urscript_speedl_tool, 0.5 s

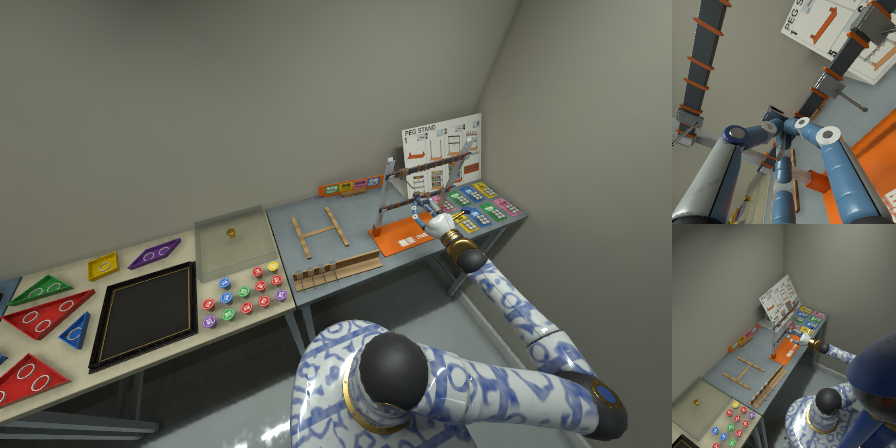R 279 559 597, -39 -2 92, -1 100 2, 0, tips 0 -8 146, 7 4 146, -6 3 146. Base. Head -22 48. Camera 739, 0 74 67, 100 0 0

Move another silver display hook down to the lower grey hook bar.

speedl(in_tool([-0.001, 0.003, 0.002, 0.00, 0.00, 0.00]), a=5)
rq_move(254)
set_thumb([0.000, 0.000, 0.000])
set_index([0.001, -0.002, 0.000])
set_middle([0.000, 0.000, 0.000])
set_base([0.000, 0.000, 0.000])
set_head([0.00, 0.00])
